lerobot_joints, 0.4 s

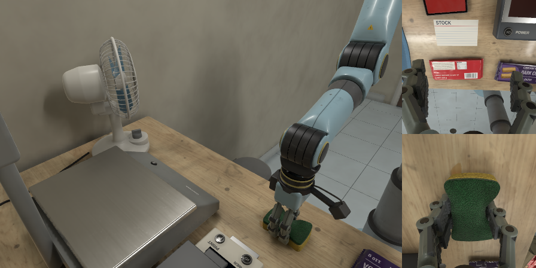R joints 32 -6 52 -5 -84 93, 533 -185 17, -1 -1 -100, -100 0 1, 44. L joints 49 0 54 0 -103 0, 616 242 196, 0 0 -100, 0 -100 0, 104. Torso joints 645. Camera 952 -30 536, -59 -59 -54, -70 72 -2
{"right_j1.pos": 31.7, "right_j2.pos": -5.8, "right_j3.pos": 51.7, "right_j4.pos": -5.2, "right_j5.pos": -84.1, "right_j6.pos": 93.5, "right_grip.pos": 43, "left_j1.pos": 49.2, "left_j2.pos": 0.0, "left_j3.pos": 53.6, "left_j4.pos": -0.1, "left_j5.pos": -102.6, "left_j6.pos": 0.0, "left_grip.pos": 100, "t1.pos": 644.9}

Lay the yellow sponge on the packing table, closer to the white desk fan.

{"right_j1.pos": 24.9, "right_j2.pos": -2.2, "right_j3.pos": 62.8, "right_j4.pos": -2.2, "right_j5.pos": -87.9, "right_j6.pos": 90.9, "right_grip.pos": 41, "left_j1.pos": 49.2, "left_j2.pos": 0.0, "left_j3.pos": 53.4, "left_j4.pos": 0.0, "left_j5.pos": -102.6, "left_j6.pos": 0.0, "left_grip.pos": 100, "t1.pos": 644.7}
